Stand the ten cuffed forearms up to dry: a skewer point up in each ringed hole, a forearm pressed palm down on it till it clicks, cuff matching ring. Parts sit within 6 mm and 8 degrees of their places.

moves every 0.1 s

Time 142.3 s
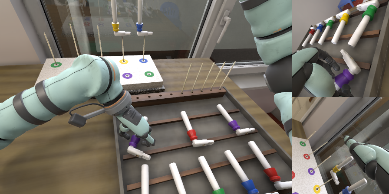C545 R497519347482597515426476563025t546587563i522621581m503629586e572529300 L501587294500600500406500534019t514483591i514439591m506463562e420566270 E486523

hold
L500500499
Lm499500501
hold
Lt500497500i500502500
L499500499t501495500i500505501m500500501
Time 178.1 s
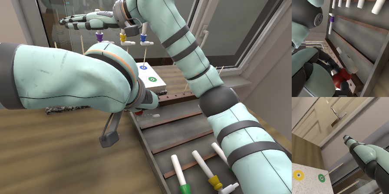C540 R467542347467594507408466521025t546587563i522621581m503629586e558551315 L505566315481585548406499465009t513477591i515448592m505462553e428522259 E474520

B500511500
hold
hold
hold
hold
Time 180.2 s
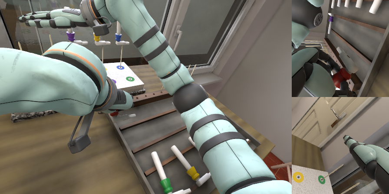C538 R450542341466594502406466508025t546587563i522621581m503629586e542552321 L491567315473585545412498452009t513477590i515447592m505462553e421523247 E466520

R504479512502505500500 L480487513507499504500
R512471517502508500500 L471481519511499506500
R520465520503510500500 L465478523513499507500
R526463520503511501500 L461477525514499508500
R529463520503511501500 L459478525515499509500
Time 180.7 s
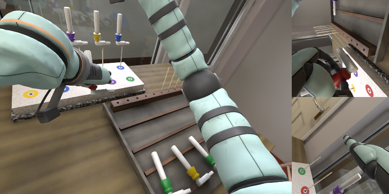C538 R460525353466593512409464523025t546587563i522621581m503629586e545541321 L473556329462569562413498450009t513476590i515447592m505462553e415523243 E466520

R531464521504511500500 L458479525516499509500
R532465522504512500500 L457481526516499508500
R530466524503512500500 L457483526515499509500
R525468525503512500500 L457483526515499509500e492510497
R504477523504512500500 L458481527516499509500e495510499
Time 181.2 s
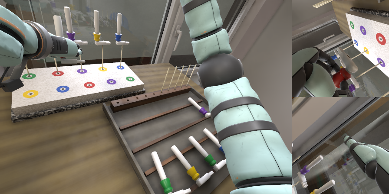C538 R475508366470592523416463538025t546587563i522621581m503629586e550529319 L451547343453545576414498448009t513476590i515447592m505462553e408527239 E466520

R478489520504512500500 L459480528517499509500e498513503
R459502511504513500500 L462477530517499509500e503512506
R450511502505513500500 L465476531516499509500
R449514496505512500500 L470476530515499508500
R449516493505512501500 L476479527514499507500
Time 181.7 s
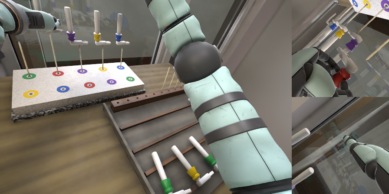C538 R453511372478590537428459556025t546587563i522621581m503629586e533525315 L429533362446509584416499446009t513476590i515447592m505462553e410532242 E466520

R449517492505513501500 L486494518511499505500
R450519491504513501500 L494510508507499504500
R454519491504511500500 L498511502
R461519491504510500500
R473518492504508501500
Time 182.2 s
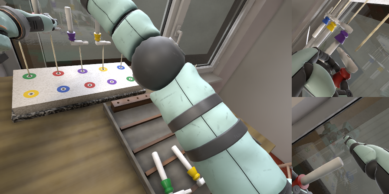C538 R429521370486588546442455568025t546587563i522621581m503629586e511524304 L426535367445500584416500445009t513476590i515447592m505462553e413540246 E466520

R484517494503505501500
R493511496501503500500
R499504497
hold
hold
hold
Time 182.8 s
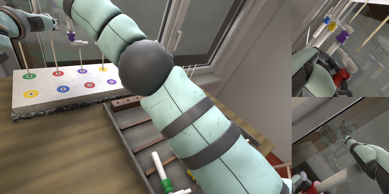C538 R426525369488587548445454570025t546587563i522621581m503629586e506525300 L426535367445500584416500445009t513476590i515447592m505462553e413540246 E466520

hold
R503500497
R504500496 L502499498
hold
R503499498
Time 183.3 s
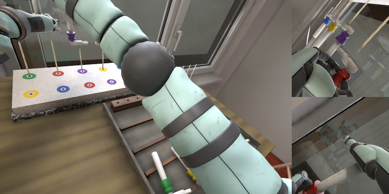C538 R426526369488587548445454570025t546587563i522621581m503629586e507526301 L426535367445500584416500445009t513476590i515447592m505462553e413540246 E466520

hold
hold
R498508503 L499503501499497499500
R495516507 L497507503498494498500
R496517505 L497508502499495498500
R499513501 L500506499
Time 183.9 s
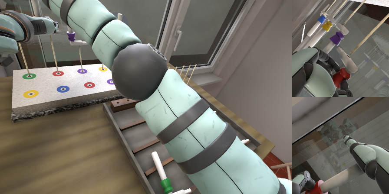C538 R424531372488587548445454570025t546587563i522621581m503629586e504527299 L425538368441503580420501441009t513476590i515447592m505462553e415542248 E466520

R502511498 L501504498
R504510498 L501504498
R504510498 L501505498
R503512498 L501506498t500497497
R502514500 L500508499
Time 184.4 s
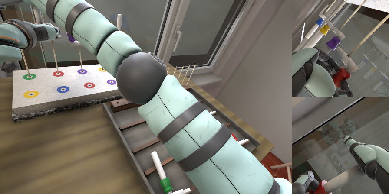C538 R424536372488587548445454569025t546587563i522621581m503629586e505532303 L425542368440502580420501440009t514476590i515447592m505462553e415546248 E466520

R502515501 L499508500
R502514501 L500507500
R502513501 L500506499
R502513501 L500503499
R503513501 L501500499
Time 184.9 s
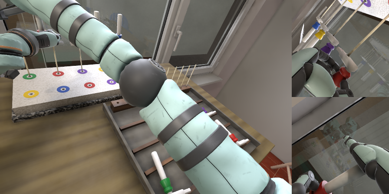C538 R424541372488587548445454570025t546587563i522621581m503629586e507535304 L425547368440502580420501440009t515476590i515447592m505462553e415550248 E466520

R503516503 L500499500
R502519505 L499500501
R501520506
hold
hold
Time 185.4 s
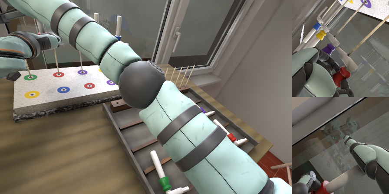C538 R423542372488587547445454570025t546587563i522621581m503629586e506536306 L425548369440502580420501440009t515476589i515447592m505462553e415551250 E466520

hold
R503508506
R505496503
R507485499e511494507 L499499501t499497499i502510496
R509474493 L499498497501500499500
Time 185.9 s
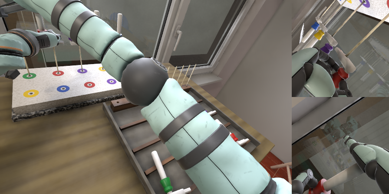C538 R425539371489588547445455570025t546587563i522621581m503629586e508534305 L425547368440503580420501440008t513476589i515447592m505462553e415550248 E466520

R507468491 L501497494
R504471493 L501498493501500499500
R502484496
R501495498
hold
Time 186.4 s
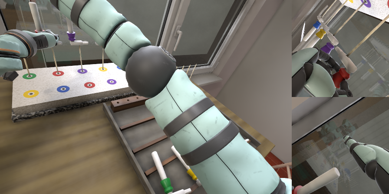C538 R427528369488587548445454570025t546587563i522621581m503629586e509528304 L425547366440503580420503440009t513476590i515447592m505462553e414552247 E466520

hold
hold
hold
R502500499
hold
R501500499
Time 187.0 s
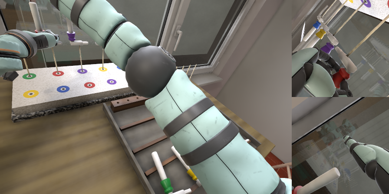C538 R427529369488587548445454570025t546587563i522621581m503629586e509528304 L425547366440502580420503440009t513476590i515448592m505462553e414552247 E466520

hold
hold
hold
R506497491499493500500 L500499500t500498499i500505498
R511495485497486500500 Lt501500500i500501500
R514495485496484500500 L500499500t500501500i500499500
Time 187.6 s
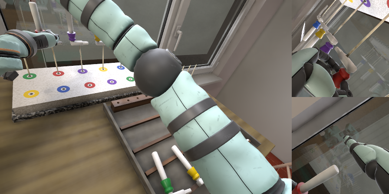C538 R428528366483588545438455564025t546587563i522621581m503629586e514530308 L425547367440503580420503440009t513477591i515447592m505462553e414552247 E466520

R514494484497484500500 L499498498t500502500i501499500
R513494483497484500500 Lt499502499i500498499
R512494484496484500500 L499499496t500503499i500498499
R511494484496483500500 L504499492t500507500i499492499m500501504
R511494484496484500500 L510499487t500504500i499494500m500501506
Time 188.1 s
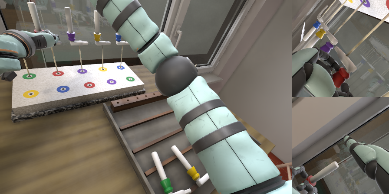C538 R434525358471590533421458545025t546587563i522621581m503629586e525534315 L425547365441503580420503440016t513481590i515442592m505463554e413552246 E466520

R512493484496484500500 L513499482t500501500i499496500m500501506
R512494484496483500500 L515498477499500499500m500500505
R511494485497484500500 L519500470493500498500t501499500m500500504
R510494485497486500500 L525502464487500496500
R507496490498491500500 L528504462484500496500
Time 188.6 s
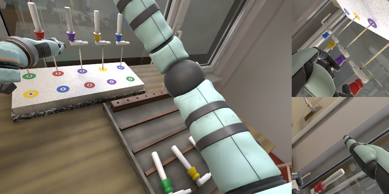C538 R439523350464591519412460525025t546587563i522621581m503629586e531536317 L433548353441510580420501440019t513482590i514439592m505464561e406552240 E466520

L530507463483500496500e495483496
L531510464482499495500e499484500
L531511466482499495500e503486503
L532511467482499495500
L532511466483499495500
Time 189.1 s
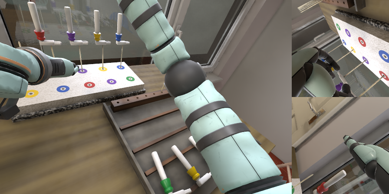C538 R440522349463592516411460520025t546587563i522621581m503629586e531536317 L451555332442541570420487441019t514482590i514439592m505464562e405544240 E466520

L532512466483499495500
L532512467482500495500
L533512468482500495500
L532512468482499495500
L532512467482499495500
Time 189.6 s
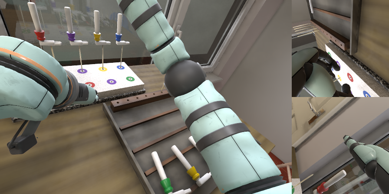C538 R440523349463592516411460520025t546587563i522621581m503629586e531536317 L469563314446566552419476447019t514482590i514439592m505464562e411537244 E466520

L531512468483499495500
L529511471484500495500
L525509474486500496500
L520506478489499497500
L515504484492499497500
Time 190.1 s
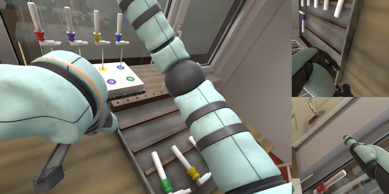C538 R440523349463592516411460521025t546587563i522621581m503629586e531536317 L483570298451581532417469453019t514482590i514439592m505464562e418532248 E466520

L508502491495500498500
hold
hold
hold
hold
hold
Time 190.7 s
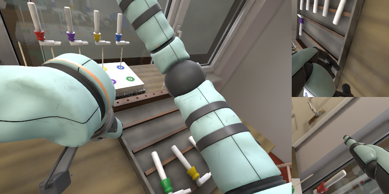C538 R440523349463592516411460521025t546587563i522621581m503629586e531536317 L485571296452583528417468454019t514482590i514439592m505464562e419531249 E466520

R499497498500500499500 L499498499
hold
hold
hold
B500499500
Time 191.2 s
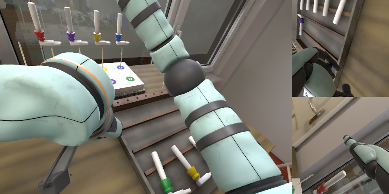C538 R440522349464592516410461520025t546587563i522621581m503629586e530535317 L485571296453583528417468454019t514482590i514439592m505464562e419531248 E466520

B500491501
R501499499 B501476501
B502462502
B502454502
B501454501
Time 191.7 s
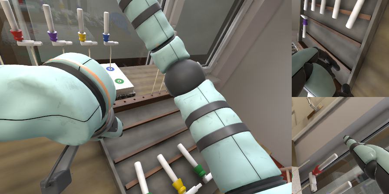C538 R440523349464592516410461521025t546587563i522621581m503629586e528536315 L485571296452583528417468455019t514482590i514439592m505464562e417531247 E466520

B501462501
R496497495500500500500 B501477501
hold
R494498494
hold
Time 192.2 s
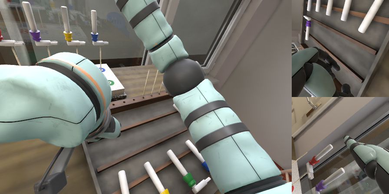C538 R439522348464592516410461521025t546587563i522621581m503629586e530535317 L485571296453584528417468454019t514482590i514439592m505464562e419531248 E466520

hold
hold
hold
hold
hold
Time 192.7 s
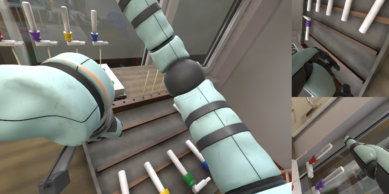C538 R440522349464592516410461521025t546587563i522621581m503629586e530535317 L485571296452583528417468454019t514482590i514439592m505464562e419531248 E466520

E505501
E521505
E541510
E548512
E536509
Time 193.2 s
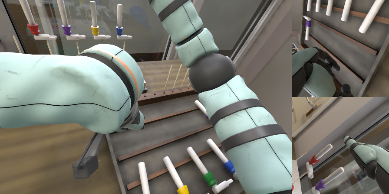C542 R456521356466592520414461532025t546587563i522621581m503629586e542534313 L494570298456583534412468465019t514482590i514439592m505464562e422530259 E473522

hold
hold
hold
hold
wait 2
L505496489495500500500
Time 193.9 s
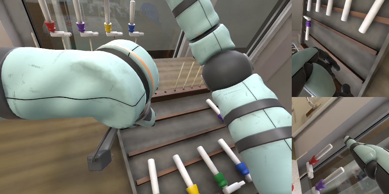C543 R464520359467592522416461538025t546587563i522621581m503629586e547533310 L499569298459583536410468471019t514482590i514439592m505464562e425529264 E477523

L512494480489500499500
L525492485486499499500
L534491491484499499500
L533495481484500499500
L525501466486500498500
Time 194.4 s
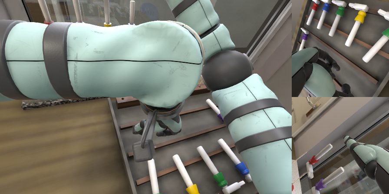C543 R464520359467592522416461538025t546587563i522621581m503629586e547533310 L512566289459591513410462480019t514482590i514439592m505464562e438524266 E477523

L516505457488500498500
L510508455489500499500
L506510460492499499500
L503513467494499499500
L501516479496500500500
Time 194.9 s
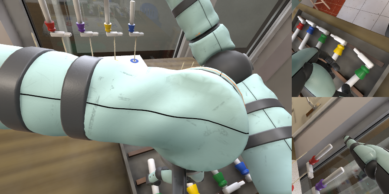C543 R464520359467592522416461537025t546587563i522621581m503629586e547534310 L518572267461592496409461486019t514482590i514439592m505464562e441524266 E477523

L500516490498500500500
L499509496
L499502499
hold
hold
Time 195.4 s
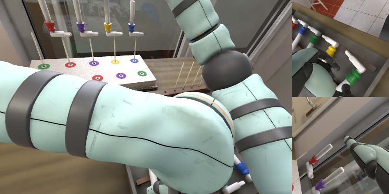C543 R464520359467592522416461537025t546587563i522621581m503629586e547533310 L518577265461592495409461486019t514482590i514439592m505464562e441527267 E477523

L499510498502500503500e502508502
L498521497504499506500e506510503
L498521497504499505500
L499517498
L499512499
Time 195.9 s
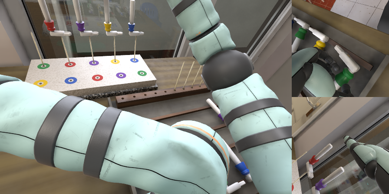C544 R464520358467592522416461538025t546587563i522621581m503629586e547533310 L518586264455589498412456484019t514482590i514439592m505464562e444530268 E477523

L500507499
L500502498
hold
Lm500499502
hold
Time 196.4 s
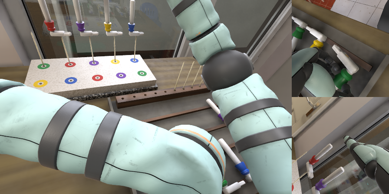C543 R464520358467592522416461538025t546587563i522621581m503629586e547533310 L518588264456590498412456484018t514482590i514439592m506464561e444531268 E477523

Lt500498500i500503500
L499500499t500495500i500505500
L499500499501499501500i500505500
Li501505500
L499500499t500502500i501505500
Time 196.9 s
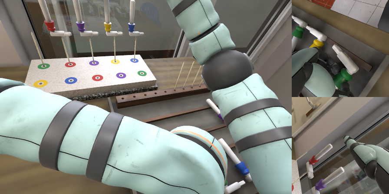C543 R464520359467592522416461538025t546587563i522621581m503629586e547533310 L518588264455589499412455482012t514479591i515445592m506463561e445531268 E477523

Lt500503500i501505500
Li500505500
Li500505500
Lt500497499i500502498m500500501
Lt501492498i501503497m500500498
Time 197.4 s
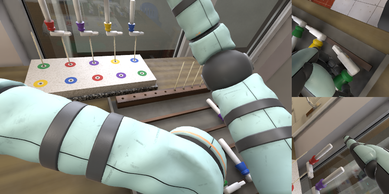C544 R464520358467592522416461538025t546587563i522621581m503629586e547533310 L518588264455589499412455482012t514481591i515450591m506463562e445531268 E477523

Lt501490497i501506496
Lm500500497
Lt500492497i502509496m500500497
hold
Lm500500497
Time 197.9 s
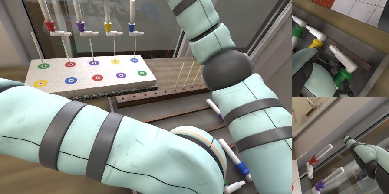C543 R464520358467592522416461538025t546587563i522621581m503629586e547533310 L518588264455589499412455482009t515477591i516448592m506463558e445531268 E477523

Lt499494497
hold
R502499498 L499497499m500500498
R511503499 L499486499
R521508500499499500500 L499474501
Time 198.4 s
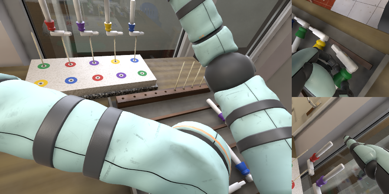C544 R468522359467592522416461537025t546587563i522621581m503629586e549534310 L518584264455589499412455483009t515477591i516448592m506463555e445529268 E477523

R531512501 L494471514503500501500m500500498
R537515501498499501500 L487475528506499502500
R540516502498498501500 L481482537507499502500
R542517503498498500500 L477488542509499503500
R542518502498498500500 L474491543511499503500
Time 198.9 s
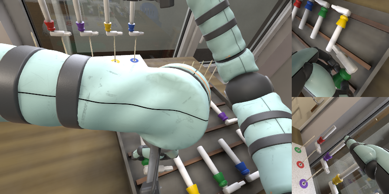C544 R489531360466592519415461536025t546587563i522621581m503629586e568544311 L508574283452587509414455475009t514477591i516448592m506463553e438523265 E477523

R541517501498498500500 L474491542512498503500e484507499
R537514501498499500500 L473489541513498504500
R531512501498499500500 L473487540513498504500
R525510501 L472485539514498505500
R519507501 L472484538516498505500
